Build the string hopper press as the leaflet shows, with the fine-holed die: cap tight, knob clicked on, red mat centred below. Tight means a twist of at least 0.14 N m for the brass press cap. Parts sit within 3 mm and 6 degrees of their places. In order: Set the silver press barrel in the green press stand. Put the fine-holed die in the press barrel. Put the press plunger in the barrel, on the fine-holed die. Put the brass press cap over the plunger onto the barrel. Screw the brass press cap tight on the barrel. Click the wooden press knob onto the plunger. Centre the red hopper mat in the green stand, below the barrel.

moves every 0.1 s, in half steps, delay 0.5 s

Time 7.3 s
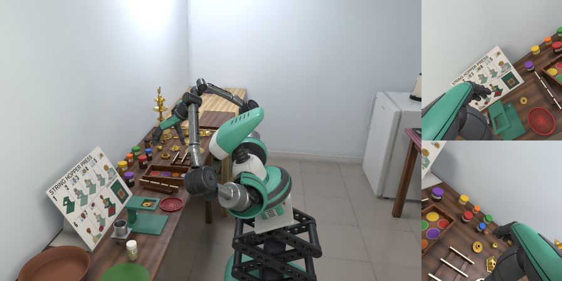C524 R461669713501600500401501515096t515488623i521606624m504606625r487607622l472604602e556662731 L456650587500600500599500486096t515512623i521394624m504394625r487393622l472396602e491659523

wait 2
R500502500 L500502500
Re505490504 Le505492491
Re509482505 Le509486487
R501498498e512476505 Le510482485
Re510476506 L500504500e509484484
Re513472506 Le513478482
R499504502e513468506 L497502500e514476481
Re513466506 Le516474479
Re513462506 Le517470480
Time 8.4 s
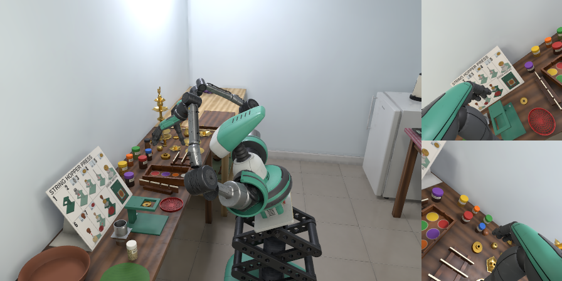C524 R461669713501600500401501515096t515488623i521606624m504606625r487607622l472604602e558659732 L456650587500600499599500486096t515512623i521394624m504394625r487393622l472396602e492656521

Re515460505 Le518470479
R498500499e513458503 Le519470482
Re510460504 Le517470483
Re510460504 Le519468485
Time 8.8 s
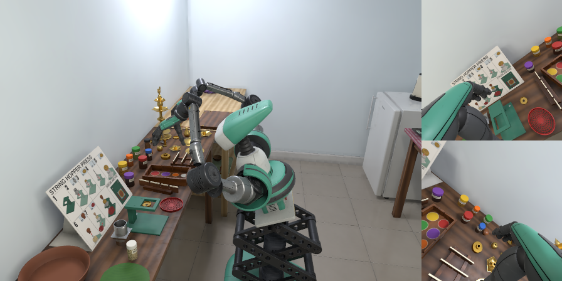C524 R461670713501600500401501514096t515488623i521606624m504606625r487607622l472604602e561652733 L456650587500600499599500486096t515512623i521394624m504394625r487393622l472396602e495651517

Re511458502 Le519468485
Re510458501 L500498500e516470488
R500498500e507462501 Le515472489
Re506468500 Le514474491
